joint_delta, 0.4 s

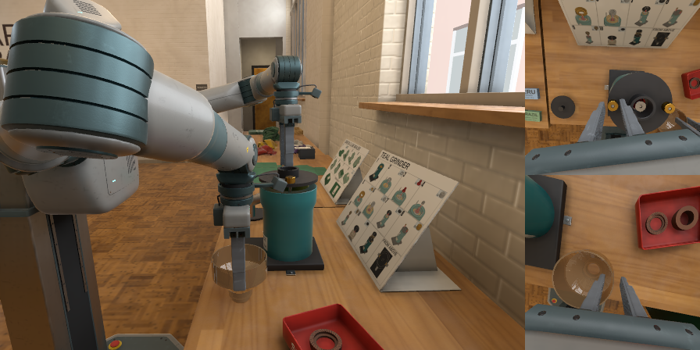R joints 109 50 -119 132 89 -71 75, 453 -246 88, 0 0 -100, 7 -100 0, 35. L joints 103 25 -86 101 -77 97 -91, 572 75 261, 1 0 -100, 20 -98 0, 35. Torso joints 602. Base. Camera 508 -823 449, -1 97 -24, 100 0 -2

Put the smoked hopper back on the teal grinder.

R500500500499501499499465 L536601522575550534467500 T499 B500500500
